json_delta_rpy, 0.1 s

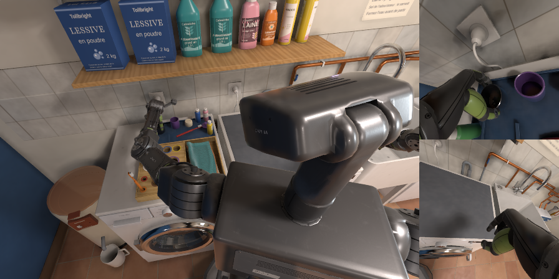R 426 -285 213, 0 18 -98, 100 1 1, 13, tips 15 27 125, 15 67 126, 6 44 74, -9 40 66, -21 39 60. L 566 636 51, 0 0 -100, -62 -79 0, 61, tips 15 -10 125, 24 -85 126, 7 -86 125, -10 -40 61, -21 -40 55. Base. Camera -166 101 788, 67 21 -72, 26 -96 -5

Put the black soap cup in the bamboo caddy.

{"left": {"position": {"x": 0.2, "y": 0.1, "z": 2.3}, "grip": 0.48, "ring": {"ring_x": 0.1, "ring_y": -0.5, "ring_z": -1.5}}}
